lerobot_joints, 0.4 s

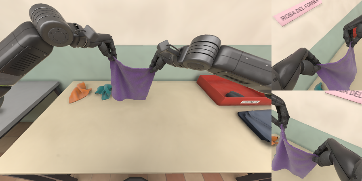R joints 109 46 -79 115 59 -62 76, 537 -80 340, 34 38 -86, 91 8 40, 0, tips 15 36 125, 21 51 126, 2 48 126, -13 47 122, -27 49 109. L joints 104 44 -64 104 71 -66 35, 553 105 391, 37 -24 -90, -79 42 -44, 0, tips 15 -41 124, 21 -51 126, 4 -49 125, -13 -47 121, -28 -49 109. Torso joints 242. Base. Head 0 34. Camera 125 0 541, 77 0 -64, 0 -100 0
{"right_j1.pos": 109.0, "right_j2.pos": 46.5, "right_j3.pos": -79.3, "right_j4.pos": 115.0, "right_j5.pos": 58.7, "right_j6.pos": -62.4, "right_j7.pos": 76.3, "right_grip.pos": 0, "right_thumb_x.pos": 15.2, "right_thumb_y.pos": 36.2, "right_thumb_z.pos": 125.4, "right_index_x.pos": 20.7, "right_index_y.pos": 51.0, "right_index_z.pos": 125.8, "right_middle_x.pos": 2.0, "right_middle_y.pos": 47.8, "right_middle_z.pos": 125.7, "right_ring_x.pos": -12.6, "right_ring_y.pos": 46.9, "right_ring_z.pos": 121.7, "right_little_x.pos": -27.3, "right_little_y.pos": 48.5, "right_little_z.pos": 109.2, "left_j1.pos": 103.8, "left_j2.pos": 44.2, "left_j3.pos": -63.6, "left_j4.pos": 103.7, "left_j5.pos": 71.5, "left_j6.pos": -65.6, "left_j7.pos": 35.5, "left_grip.pos": 0, "left_thumb_x.pos": 15.2, "left_thumb_y.pos": -40.6, "left_thumb_z.pos": 124.2, "left_index_x.pos": 21.1, "left_index_y.pos": -51.4, "left_index_z.pos": 125.9, "left_middle_x.pos": 3.6, "left_middle_y.pos": -49.1, "left_middle_z.pos": 124.7, "left_ring_x.pos": -12.5, "left_ring_y.pos": -46.8, "left_ring_z.pos": 121.2, "left_little_x.pos": -28.0, "left_little_y.pos": -48.7, "left_little_z.pos": 109.3, "t1.pos": 242.3, "forward.pos": 0.0, "left.pos": 0.0, "turn_left.pos": 0.0, "pan.pos": -0.1, "tilt.pos": 34.4}

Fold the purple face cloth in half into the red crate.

{"right_j1.pos": 113.7, "right_j2.pos": 44.8, "right_j3.pos": -80.2, "right_j4.pos": 112.8, "right_j5.pos": 61.5, "right_j6.pos": -66.9, "right_j7.pos": 65.7, "right_grip.pos": 0, "right_thumb_x.pos": 19.4, "right_thumb_y.pos": 73.4, "right_thumb_z.pos": 107.2, "right_index_x.pos": 18.8, "right_index_y.pos": 29.4, "right_index_z.pos": 115.8, "right_middle_x.pos": 5.0, "right_middle_y.pos": 37.9, "right_middle_z.pos": 119.9, "right_ring_x.pos": -12.6, "right_ring_y.pos": 47.7, "right_ring_z.pos": 121.7, "right_little_x.pos": -27.1, "right_little_y.pos": 49.2, "right_little_z.pos": 109.2, "left_j1.pos": 104.5, "left_j2.pos": 43.6, "left_j3.pos": -65.9, "left_j4.pos": 110.0, "left_j5.pos": 62.3, "left_j6.pos": -72.5, "left_j7.pos": 50.6, "left_grip.pos": 0, "left_thumb_x.pos": 19.9, "left_thumb_y.pos": -74.2, "left_thumb_z.pos": 106.4, "left_index_x.pos": 19.0, "left_index_y.pos": -29.9, "left_index_z.pos": 115.7, "left_middle_x.pos": 4.8, "left_middle_y.pos": -40.2, "left_middle_z.pos": 119.8, "left_ring_x.pos": -12.5, "left_ring_y.pos": -47.6, "left_ring_z.pos": 121.1, "left_little_x.pos": -28.0, "left_little_y.pos": -48.6, "left_little_z.pos": 109.3, "t1.pos": 242.2, "forward.pos": 0.0, "left.pos": 0.0, "turn_left.pos": 0.0, "pan.pos": -0.1, "tilt.pos": 34.4}
